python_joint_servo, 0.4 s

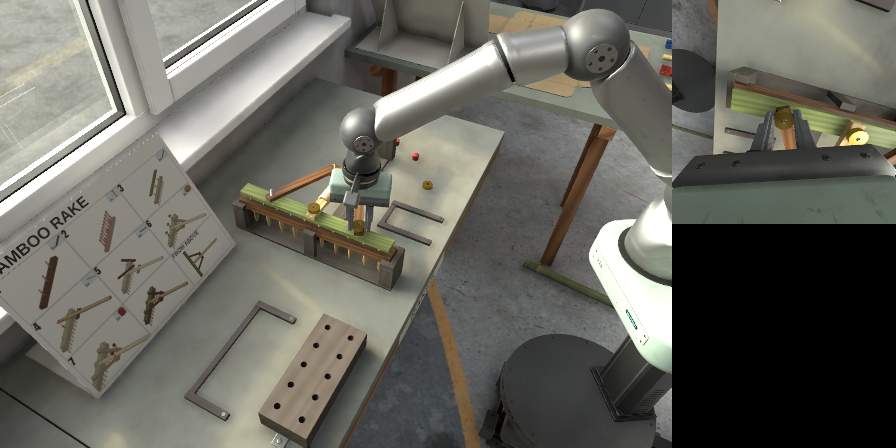R joints 14 41 8 80 -6 59 -82, 638 -90 131, 0 0 -100, 98 -22 0, 23. Torso joints 475. Camera 743 625 878, -6 -69 -72, -100 8 0
arm.servo_j([0.244, 0.719, 0.145, 1.401, -0.108, 1.031, -1.426])
arm.gripper.move(0.023)
torso.move(0.475)

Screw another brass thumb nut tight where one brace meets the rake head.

arm.servo_j([0.119, 0.714, -0.049, 1.401, 0.037, 1.027, -0.663])
arm.gripper.move(0.000)
